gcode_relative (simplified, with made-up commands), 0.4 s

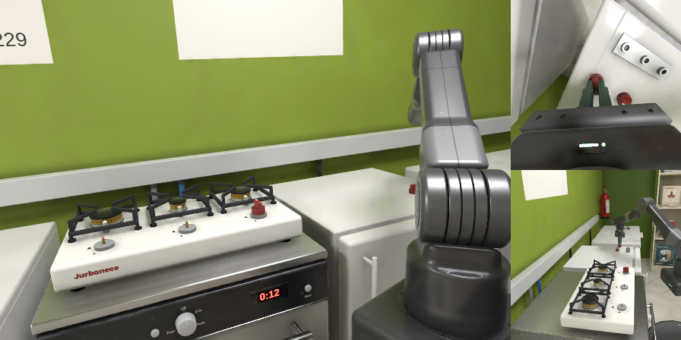R 384 -600 890, 0 0 -100, -32 95 0, 9. Base. Camera -159 528 1215, 80 -56 -23, -58 -81 -7

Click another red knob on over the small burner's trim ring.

G91 G1 X12.5 Y83.2 Z48.5 A0.0 B0.1 C-3.8 S0.0
